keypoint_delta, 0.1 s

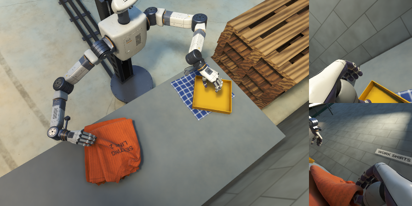R -338 1093 252, 85 50 -16, 49 -87 -10, 17, tips 15 30 124, 21 59 126, 4 64 125, -13 63 121, -28 63 109. L 365 1004 546, 32 91 -27, -70 42 58, 60, tips 15 -9 124, 21 -84 125, 4 -84 125, -12 -85 122, -28 -87 109. Base. Camera 2006, 2 91 40, 100 -2 0

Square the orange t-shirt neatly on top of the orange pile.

R500500500504493499496507501t500504500i500494500m500495500r500496500l500495500 L500500500497502503503498497t500500500i500500500m500500500r500500500 B500500500
